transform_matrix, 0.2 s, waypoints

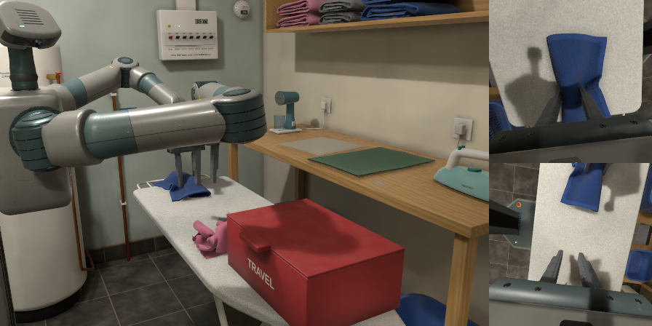R 500 -97 991, 0 14 -99, 100 0 0, 39. L 543 182 898, 0 -5 -100, -100 0 0, 45. Base. Camera 38 -1261 1369, 44 86 -25, 89 -46 -2
right matrix: -0.001 1.000 0.003 0.500 0.991 0.001 0.137 -0.097 0.137 0.003 -0.991 0.991; gripper: 0.039
left matrix: 0.000 -1.000 -0.003 0.543 -0.999 0.000 -0.049 0.182 0.049 0.003 -0.999 0.898; gripper: 0.045
base: 0.000 0.000 0.000

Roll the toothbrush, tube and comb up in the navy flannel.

left matrix: 0.000 -1.000 -0.004 0.544 -0.999 0.000 -0.049 0.183 0.049 0.004 -0.999 0.898; gripper: 0.042
